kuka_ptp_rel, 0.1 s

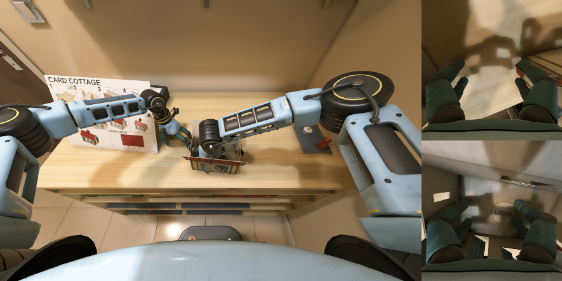R joints 97 12 -117 103 -101 63 1, 421 4 20, 19 1 -98, 7 -100 0, 75, tips 19 -46 131, 19 45 131, -19 45 131, -19 -45 131. L joints 88 41 -105 90 -79 67 -62, 494 142 36, -7 -23 -97, -28 -93 24, 90, tips 19 53 131, 19 -53 131, -19 -53 131, -19 53 131. Torso joints 662. Base. Head 0 54. Camera 125 0 553, 59 0 -81, 0 -100 0

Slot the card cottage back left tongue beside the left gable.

R: GRIP(75.5)
L: PTP_REL {A1 0.11, A2 0.68, A3 -0.15, A4 1.32, A5 -0.36, A6 -0.19, A7 0.67}
L: GRIP(90.3)
